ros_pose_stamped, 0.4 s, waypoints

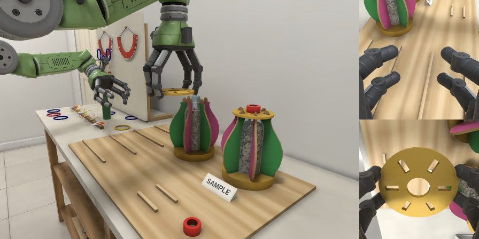R 509 -232 987, -1 0 -100, 99 -15 -1, 82, tips 19 -50 147, 18 48 147, -18 49 147, -18 -51 147. L 566 95 917, 3 -87 -50, -100 -3 0, 49, tips 18 33 146, 18 -32 146, -18 -32 146, -18 32 146. Base. Camera 117 -607 1066, 71 65 -27, 67 -74 1
right_pose: {position: {x: 0.5093, y: -0.2316, z: 0.9872}, orientation: {x: -0.759, y: -0.651, z: 0.002, w: 0.003}}
right_gripper: {position: 0.0819}
right_thumb: {thumb_x: 0.0188, thumb_y: -0.0498, thumb_z: 0.1470}
right_index: {index_x: 0.0184, index_y: 0.0481, index_z: 0.1467}
right_middle: {middle_x: -0.0184, middle_y: 0.0494, middle_z: 0.1468}
right_ring: {ring_x: -0.0184, ring_y: -0.0508, ring_z: 0.1466}
left_pose: {position: {x: 0.5656, y: 0.0950, z: 0.9171}, orientation: {x: 0.622, y: -0.603, z: 0.360, w: 0.348}}
left_gripper: {position: 0.0491}
left_thumb: {thumb_x: 0.0181, thumb_y: 0.0327, thumb_z: 0.1463}
left_index: {index_x: 0.0184, index_y: -0.0324, index_z: 0.1465}
left_middle: {middle_x: -0.0184, middle_y: -0.0321, middle_z: 0.1464}
left_ring: {ring_x: -0.0184, ring_y: 0.0320, ring_z: 0.1460}
base: {forward: 0.0000, left: 0.0000, turn_left: 0.000}

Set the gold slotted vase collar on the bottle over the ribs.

right_pose: {position: {x: 0.6193, y: -0.1899, z: 0.9778}, orientation: {x: -0.637, y: -0.771, z: 0.000, w: -0.001}}
right_gripper: {position: 0.0675}
right_thumb: {thumb_x: 0.0185, thumb_y: -0.0358, thumb_z: 0.1466}
right_index: {index_x: 0.0184, index_y: 0.0265, index_z: 0.1456}
right_middle: {middle_x: -0.0184, middle_y: 0.0281, middle_z: 0.1457}
right_ring: {ring_x: -0.0184, ring_y: -0.0275, ring_z: 0.1455}
left_pose: {position: {x: 0.5656, y: 0.0950, z: 0.9167}, orientation: {x: 0.622, y: -0.602, z: 0.359, w: 0.349}}
left_gripper: {position: 0.0495}
left_thumb: {thumb_x: 0.0180, thumb_y: 0.0329, thumb_z: 0.1463}
left_index: {index_x: 0.0184, index_y: -0.0326, index_z: 0.1465}
left_middle: {middle_x: -0.0184, middle_y: -0.0324, middle_z: 0.1464}
left_ring: {ring_x: -0.0184, ring_y: 0.0316, ring_z: 0.1460}
base: {forward: 0.0002, left: 0.0000, turn_left: 0.000}
